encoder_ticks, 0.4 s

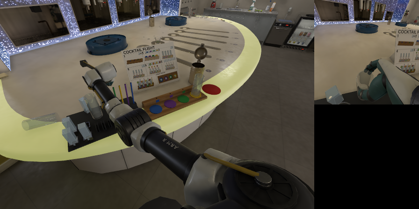R joints 65 -6 39 -10 -57 53, 780 -156 149, 31 40 -86, 80 -60 1, 53, tips 15 13 125, 24 80 125, 6 81 125, -10 40 60, -21 39 54. Torso joints 405. Base. Head -35 41. Camera 67 -52 595, 60 -43 -67, -58 -81 1
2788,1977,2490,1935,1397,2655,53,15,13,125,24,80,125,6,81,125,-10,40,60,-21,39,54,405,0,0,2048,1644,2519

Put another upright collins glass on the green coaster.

2796,1977,2510,1938,1370,2650,38,15,25,124,23,74,125,6,74,124,-10,40,58,-21,40,52,405,0,0,2048,1646,2518
